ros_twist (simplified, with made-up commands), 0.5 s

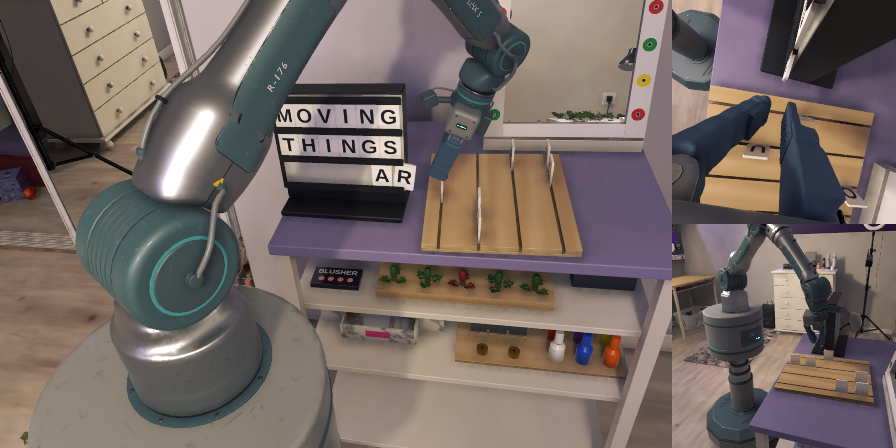R 617 1 99, -12 34 -93, 94 35 0, 18. Camera -179 -437 638, 60 54 -58, 61 -79 -11

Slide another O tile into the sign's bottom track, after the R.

twist: {linear: {x: 0.078, y: -0.062, z: 0.040}, angular: {x: 0.00, y: -0.01, z: -0.67}}
gripper: {position: 0.018}
